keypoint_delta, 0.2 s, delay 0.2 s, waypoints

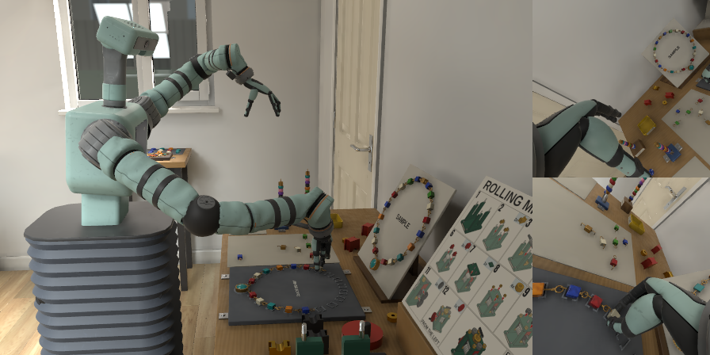R 138 543 1180, -10 98 -15, 49 17 86, 4, tips 14 27 104, 14 50 105, 5 37 54. L -15 175 1524, 0 100 0, -100 0 -8, 81, tips 13 10 103, 18 -89 104, 3 -90 105. Base. Camera 567, 0 24 97, 100 1 0

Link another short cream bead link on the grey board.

R487501481526507537522499530t499505499i500496499m500500501 L501500500500501500500501500 B501500500
